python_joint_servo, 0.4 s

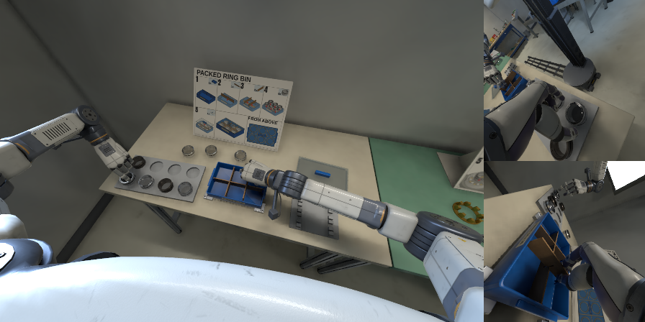R joints 43 32 -81 103 21 -27 -2, 492 43 55, 51 18 -84, 10 96 26, 0, tips 15 38 125, 24 51 126, 8 53 126, -10 43 56, -22 42 51. L joints 53 66 -71 60 108 -94 -137, 426 526 68, 4 6 -100, 58 81 7, 44, tips 15 -7 124, 15 -87 125, 6 -44 74, -10 -40 66, -21 -39 60. Torso joints 830. Base. Head 9 54. Camera 123 12 672, 58 9 -81, 16 -99 0
right.servo_j([0.756, 0.557, -1.420, 1.795, 0.372, -0.466, -0.039])
right.gripper.move(0.000)
right.move_thumb(0.015, 0.038, 0.125)
right.move_index(0.024, 0.051, 0.126)
right.move_middle(0.008, 0.053, 0.126)
right.move_ring(-0.010, 0.043, 0.056)
right.move_little(-0.022, 0.042, 0.051)
left.servo_j([0.924, 1.156, -1.238, 1.043, 1.893, -1.633, -2.397])
left.gripper.move(0.044)
left.move_thumb(0.015, -0.007, 0.124)
left.move_index(0.015, -0.087, 0.125)
left.move_middle(0.006, -0.044, 0.074)
left.move_ring(-0.010, -0.040, 0.066)
left.move_little(-0.021, -0.039, 0.060)
torso.move(0.830)
base.move(0.000, 0.000, 0.000)
head.move(0.157, 0.949)

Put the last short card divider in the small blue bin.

right.servo_j([0.748, 0.550, -1.415, 1.799, 0.362, -0.476, -0.036])
right.move_thumb(0.019, 0.050, 0.121)
right.move_index(0.023, 0.047, 0.124)
right.move_middle(0.006, 0.045, 0.122)
left.servo_j([0.923, 1.158, -1.238, 1.044, 1.894, -1.632, -2.398])
left.move_thumb(0.015, -0.006, 0.124)
left.move_index(0.015, -0.088, 0.125)
head.move(0.156, 0.948)
